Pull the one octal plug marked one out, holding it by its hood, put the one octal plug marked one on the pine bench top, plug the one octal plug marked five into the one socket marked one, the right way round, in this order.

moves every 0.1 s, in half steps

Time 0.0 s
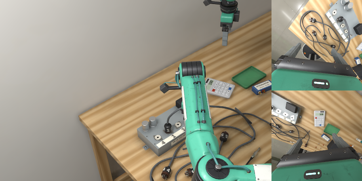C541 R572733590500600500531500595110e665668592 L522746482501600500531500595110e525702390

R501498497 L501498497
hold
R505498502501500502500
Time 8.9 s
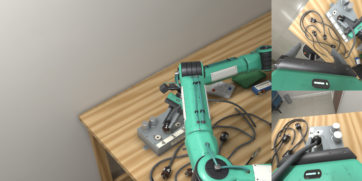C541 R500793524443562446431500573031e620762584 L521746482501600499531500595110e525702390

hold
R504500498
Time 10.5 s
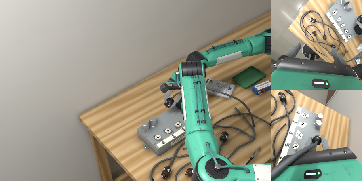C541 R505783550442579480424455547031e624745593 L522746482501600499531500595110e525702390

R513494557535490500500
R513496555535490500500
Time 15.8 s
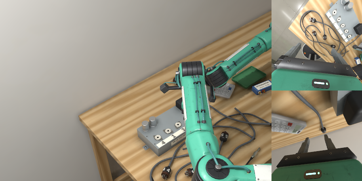C541 R543794592471566569405492469054e636737600 L522746482501600499531500595110e525702390

R552486408486526497500
R550490407486526497500
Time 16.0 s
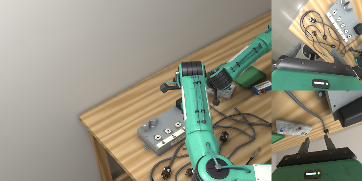C541 R548792582478570568403491478054e634739599 L522746482501600500531500595110e525702390

R546494403488526497500
R541498402490528496500e445524473
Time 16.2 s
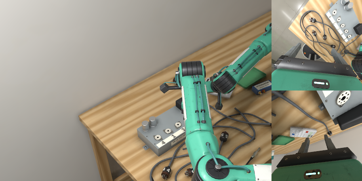C541 R553791572485574566401491488054e630741597 L522746482501600499531500595110e525702390

R535502398490528496500e431506471
R533504397490528496500e420474471
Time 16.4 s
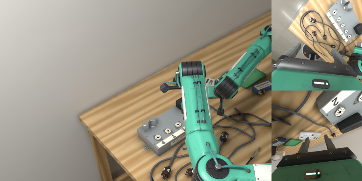C541 R557792561492577564400492498054e624742594 L522746482501600499531500595110e525702390

R528508397491528495500e408456463
R524510397494528496500e404456454
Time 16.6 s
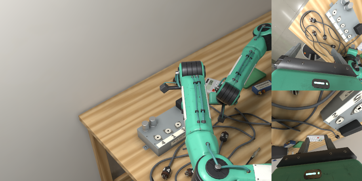C541 R560793550500579562401493508054e614737591 L522746482501600499531500595110e525702390

R517514397496530495500e407474444
R510518396496530495500e410484436
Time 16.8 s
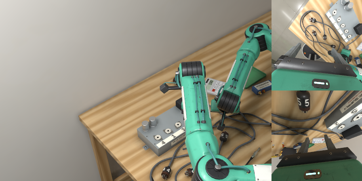C541 R562795539507579560402495519054e604734585 L522746482501600499531500595110e525702390

R499524396495528493500e411482427
R490528404496528495500e418480424
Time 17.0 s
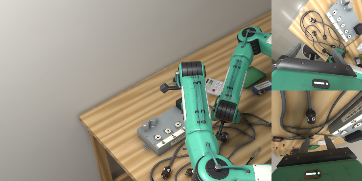C541 R562797528515580558404497529054e594732577 L522746482501600499531500595110e525702390

R483528423497524497500e431474429
R480524443498518496500e446474440
